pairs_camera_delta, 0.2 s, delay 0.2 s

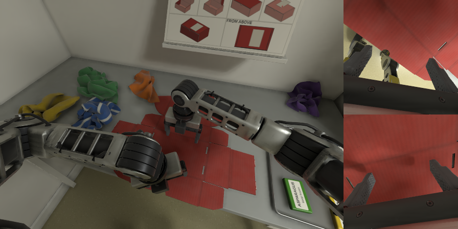R 39 80 572, 1 66 75, 95 22 -21, 100. L -17 180 430, 17 52 84, 96 -29 -1, 99. Base. Head 9 49. Camera 1358, 0 -66 -75

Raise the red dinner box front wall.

R: position x=-7 y=+18 z=+23 rotation rx=-0.3 ry=-0.5 rz=+0.3 | L: position x=+2 y=+39 z=+19 rotation rx=+0.5 ry=-1.2 rz=-3.6 | base forward=+0 left=+0 turn_left=+0.0 | head pan=+0.0 tilt=-0.1
